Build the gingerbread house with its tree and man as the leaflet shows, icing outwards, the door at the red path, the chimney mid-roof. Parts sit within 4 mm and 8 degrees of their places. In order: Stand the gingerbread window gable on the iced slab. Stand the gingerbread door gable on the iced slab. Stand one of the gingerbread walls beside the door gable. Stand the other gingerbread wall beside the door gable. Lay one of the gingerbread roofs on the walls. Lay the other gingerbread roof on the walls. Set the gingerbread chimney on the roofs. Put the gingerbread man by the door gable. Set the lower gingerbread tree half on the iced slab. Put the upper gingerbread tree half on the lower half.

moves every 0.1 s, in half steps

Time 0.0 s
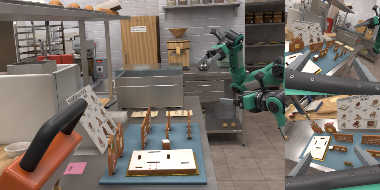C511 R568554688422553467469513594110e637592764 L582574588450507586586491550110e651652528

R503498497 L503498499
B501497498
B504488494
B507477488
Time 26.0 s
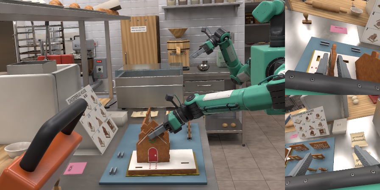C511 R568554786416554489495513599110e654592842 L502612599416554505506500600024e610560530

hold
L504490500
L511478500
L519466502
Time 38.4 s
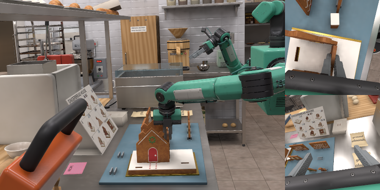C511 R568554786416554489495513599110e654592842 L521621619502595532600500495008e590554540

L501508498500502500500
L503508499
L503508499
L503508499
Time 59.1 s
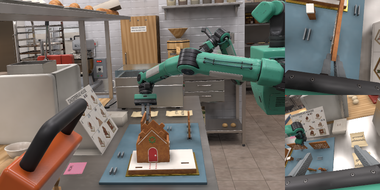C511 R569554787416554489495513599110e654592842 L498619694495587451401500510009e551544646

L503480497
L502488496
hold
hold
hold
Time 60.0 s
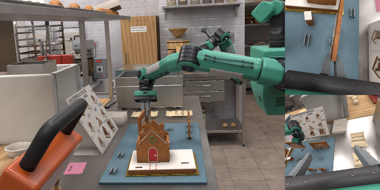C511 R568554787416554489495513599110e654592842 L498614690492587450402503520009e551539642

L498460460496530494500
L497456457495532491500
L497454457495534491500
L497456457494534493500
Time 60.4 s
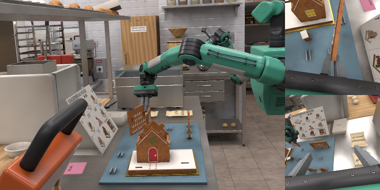C511 R568554787416554489495513599110e654592842 L497605682485586451410509544009e552531632

L497456457493534492500
L497456457493534492500
L497458457494534495500
L497462457494534495500e514468458
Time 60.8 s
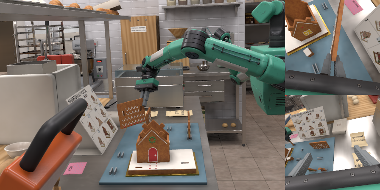C511 R568554787416554489495513599110e654592842 L496596673476584452426516565009e554524621

L497464457492534494500
L497468457491534496500
L497474457491534496500
L497476457491534496500
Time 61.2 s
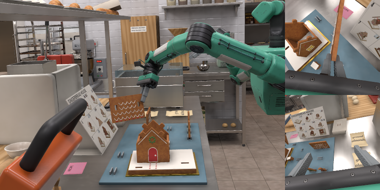C511 R569554787416553489495513599110e654592842 L494590664467583455447523582009e558518610

L497478457493534497500
L497480457492534499500
L496486459490534498500
L496490459490534498500
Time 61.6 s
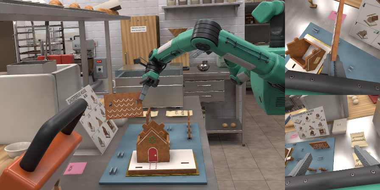C511 R569554787416554489495513599110e654592842 L493586655457581460471530591009e561515599

L499494458492534499500
L499496458491534500500
L497496457490534502500e522496451
L496496459491534500500
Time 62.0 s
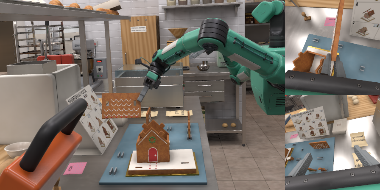C511 R568554787416554489495513599110e654592842 L492586646448579467497537593009e566514587

L498496460491534500500
L498496460492534503500
L498498460492534503500
L499498458492534503500e523536434
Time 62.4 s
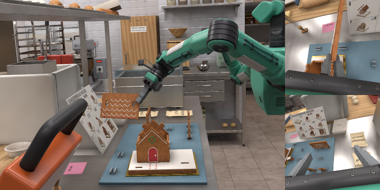C511 R568554787416554489495513599110e654592842 L491586637439576477521543588009e572516574

L499498458491534505500e527540431
L499502458493534506500
L497502462493534506500
L499502462493534506500e533546440
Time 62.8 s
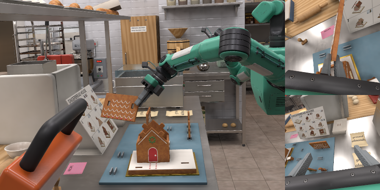C511 R568554786416554489495513599110e654592842 L490586628433573490542549576009e579523559

L500504461493534506500e536552439
L499508458492534507500e539540447
L498510460492534507500e541528453
L499512462495534506500e538532458
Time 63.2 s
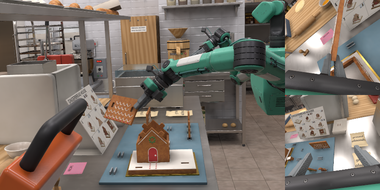C511 R568554786416554489495513599110e654592842 L490588620429570505558555559009e588532547

L501512463495534506500e539548456
L500514461494534508500e540548459
L498516460496534509500
L499516462496534509500
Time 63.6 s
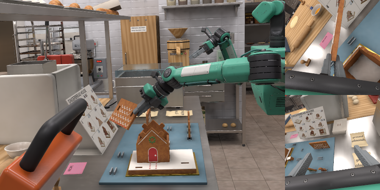C511 R568554786416554489495513599110e654592842 L489592611429567521569561540009e597541538

L502518461496536509500
L503518464499536508500
L502518461499534508500
L500518461498534510500
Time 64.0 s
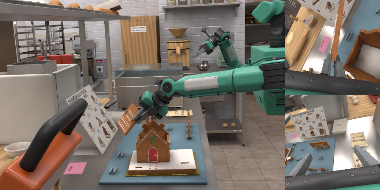C511 R569554786416554489495513599110e654592842 L489597603433563539573565519009e604547533

L500516465498530510500
L504514471499526508500
L512516479499520506500
L516518488500514504500
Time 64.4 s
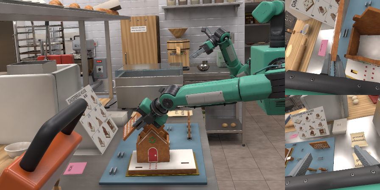C511 R568554786416554489495513599110e654592842 L489601596439560551572570504009e608553531

L520516494
L519512497
L513506501
L504500502502502501500
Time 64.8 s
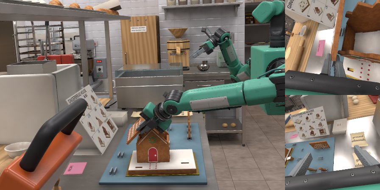C511 R569554786416554489495513599110e654592842 L493604595440560553571570502009e610555530

L502498501
hold
hold
hold
L504496502
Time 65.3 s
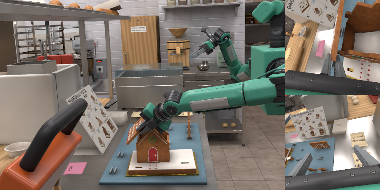C511 R568554786416554489495513599110e654592842 L493604595440559554571570501009e610555530

L503496503
hold
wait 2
L504498500
L507500499
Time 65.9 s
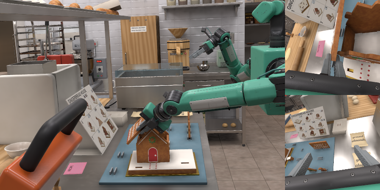C511 R568554786416554489495513599110e654592842 L493604596440559554571570501009e610555530

L510502498
L512504499
L511506500
L509504500
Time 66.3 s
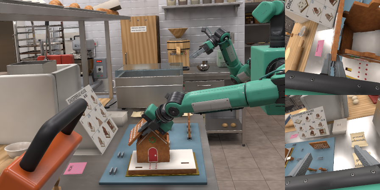C511 R568554786416554489495513599110e654592842 L494606595440559554571570501009e612556529

L508502501
L506500501499500502500
L506500501497502501500
L506500501
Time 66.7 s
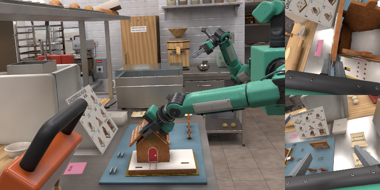C511 R568554786416554489495513599110e654592842 L495607595440560554571571500009e612556529

L506502501497502501500
L509504500497504501500
L509502500
L506500501
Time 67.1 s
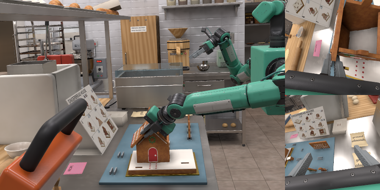C511 R568554786416554489495513599110e654592842 L496608595441561554571571497009e613557529

L506500501500500500500
L504500500
hold
hold
R493502497500494500460 L504498502499502502513
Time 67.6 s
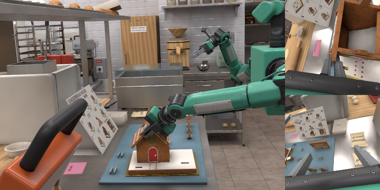C511 R568554786416554489495513599110e654592842 L497609595442561554571571497009e613557529

R480508491501486498460 L504496500
R467512485503478499460 L510490493500500500500
R459514479503472499460 L517480486
R452516474503468497469 L529470478
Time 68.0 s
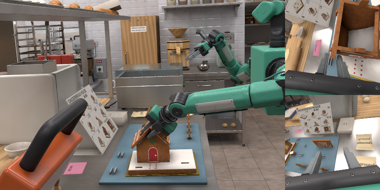C511 R561557783420555476480512597046e653591842 L499607593442561553571571496022e615557528

R447518472505466498500 L536462472502498496500
R445520471504464500500 L541456477507494490500
R445524471503462499500 L542454488513490482500
R444528473503462499500 L541454496515488476500
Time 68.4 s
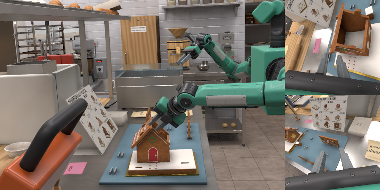C511 R548562777430558458454510589036e646588843 L507597589444563554576565503022e625559525

R444532473504462500500 L540456503519486473500
R444538473506462501500 L540456505519486473500
R446544474506464501500 L540456505520486474500
R446548474504464500500 L541454505520486474500
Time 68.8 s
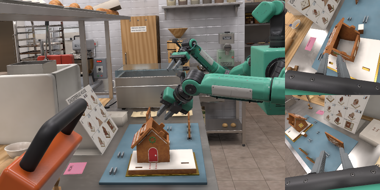C511 R535571771445560442431507572036e630595836 L516588589451565558586547521022e629560524

R448554475504464502500 L540454505520486474500
R448560475505464502500 L540454505522486475500
R445566476505464502500 L539454506524486476500
R445570476505464502500e435528449 L539452506523486478500
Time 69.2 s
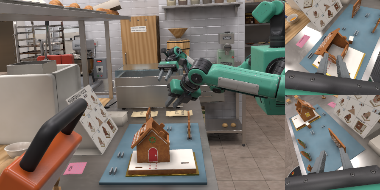C511 R523585765464562431413504549036e616602827 L524578590457564563590524537022e634561523

R445574476505464502500e437526445 L537452506523488478500
R447576476505466502500 L533458504522490481500
R448574479505466502500 L527468503517490486500
R455564482505470504500 L521476503513492490500
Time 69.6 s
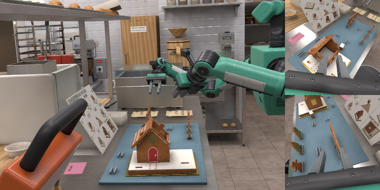C511 R510603760483565426403502524036e602606816 L531569591460560569588505547022e637563523

R464554486503476503500 L515482505510496493500
R479542493504486502500 L510490502
R493530497 L504494502503500499500
R500516500 L504496502
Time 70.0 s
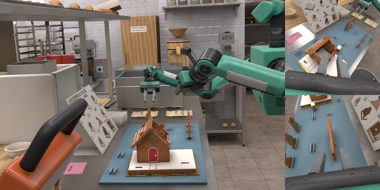C511 R505613757492566425401500511036e597607810 L532567591460558571587499549022e639563523

hold
hold
hold
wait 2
R505496504 L503498503
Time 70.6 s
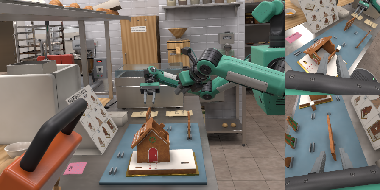C511 R505614757491566426401500512036e597607810 L532567591460557572587499549022e639564523

hold
hold
R504498502
hold
hold
